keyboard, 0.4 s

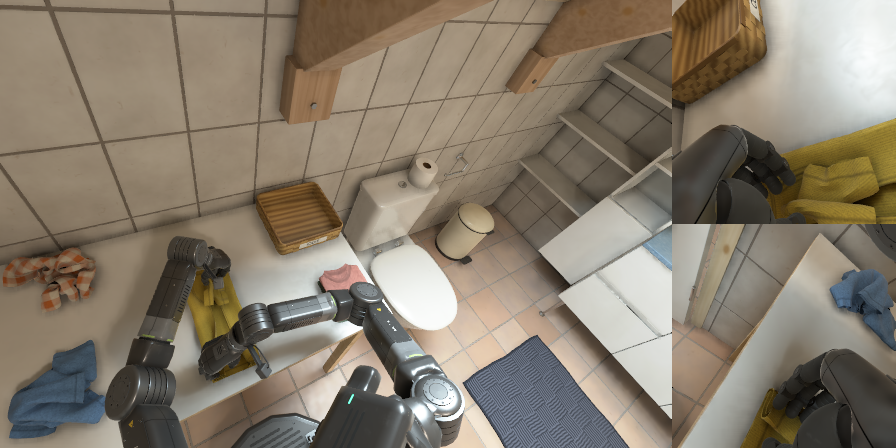R -75 968 244, 9 99 5, -88 11 -47, 26, tips 15 26 124, 21 67 125, 4 67 125, -12 68 122, -28 69 110. L -156 942 488, -22 97 -11, -63 -22 -74, 25, tips 15 -27 124, 21 -67 125, 4 -67 125, -13 -68 122, -28 -70 109. Base. Camera 994, 18 76 62, 97 -23 0

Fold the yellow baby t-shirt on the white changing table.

R> d12 w7 l1 L> d1 r17 s4 i3 q3 l4
